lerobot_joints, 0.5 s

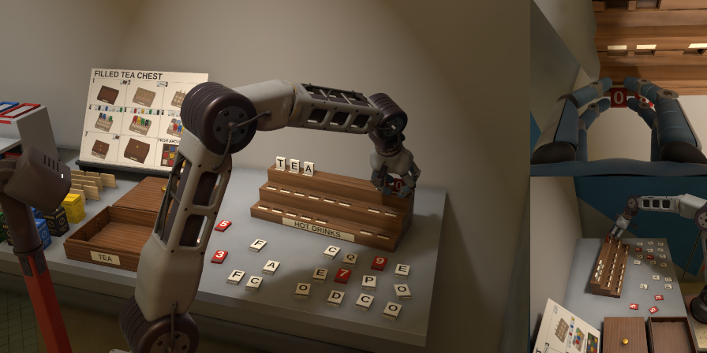R joints 40 18 91 19 48 -130, 841 -369 906, 48 -9 -87, 17 98 0, 15, tips 18 -16 146, 18 15 146, -18 20 147, -18 -21 147. Torso joints 135. Base. Camera -333 -499 1510, 83 34 -44, 35 -94 -6
{"j1.pos": 40.3, "j2.pos": 17.7, "j3.pos": 90.8, "j4.pos": 19.1, "j5.pos": 47.5, "j6.pos": -130.3, "grip.pos": 12, "thumb_x.pos": 18.4, "thumb_y.pos": -16.0, "thumb_z.pos": 145.8, "index_x.pos": 18.4, "index_y.pos": 14.8, "index_z.pos": 145.7, "middle_x.pos": -18.4, "middle_y.pos": 20.0, "middle_z.pos": 146.7, "ring_x.pos": -18.4, "ring_y.pos": -20.6, "ring_z.pos": 146.9, "t1.pos": 134.7, "forward.pos": 0.0, "left.pos": 0.0, "turn_left.pos": 0.0}

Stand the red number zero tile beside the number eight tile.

{"j1.pos": 40.3, "j2.pos": 17.7, "j3.pos": 90.9, "j4.pos": 19.1, "j5.pos": 47.4, "j6.pos": -130.4, "grip.pos": 26, "thumb_x.pos": 18.4, "thumb_y.pos": -24.7, "thumb_z.pos": 146.9, "index_x.pos": 18.4, "index_y.pos": 25.2, "index_z.pos": 146.6, "middle_x.pos": -18.4, "middle_y.pos": 25.0, "middle_z.pos": 146.7, "ring_x.pos": -18.4, "ring_y.pos": -24.9, "ring_z.pos": 146.9, "t1.pos": 134.7, "forward.pos": 0.1, "left.pos": 0.2, "turn_left.pos": 0.0}
